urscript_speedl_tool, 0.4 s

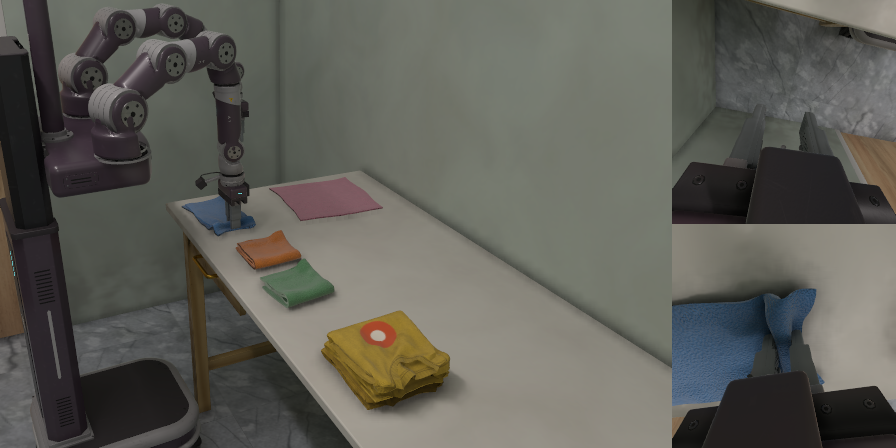R -269 850 1829, 0 100 1, 52 1 -86, 17. L -318 727 2221, -1 100 -1, -86 -1 -51, 39. Base. Camera 1648, 1 42 91, 100 -3 0

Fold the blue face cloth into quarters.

speedl(in_tool([-0.002, -0.011, 0.000, -0.01, 0.01, 0.01]), a=5) # right
rq_move(236) # right
speedl(in_tool([0.000, 0.000, 0.000, 0.00, 0.00, 0.00]), a=5) # left
rq_move(149) # left
set_base([0.000, 0.000, 0.000])
